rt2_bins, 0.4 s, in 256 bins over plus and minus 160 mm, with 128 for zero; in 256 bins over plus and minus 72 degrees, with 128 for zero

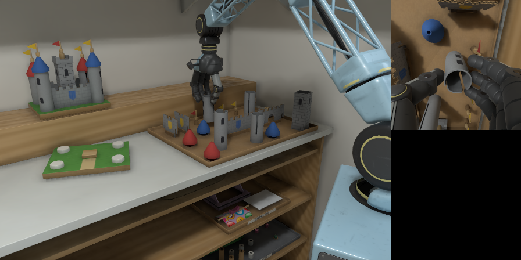R 709 -405 131, 3 -1 -100, 90 -43 3, 41, tips 0 -31 175, 30 27 177, 0 33 179, -30 27 177. Camera 115 728 455, 47 -81 -34, -87 -50 -2

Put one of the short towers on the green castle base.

0 154 185 173 128 128 136 212 128 129 128 128 127 128 128 127 128 128 127 128
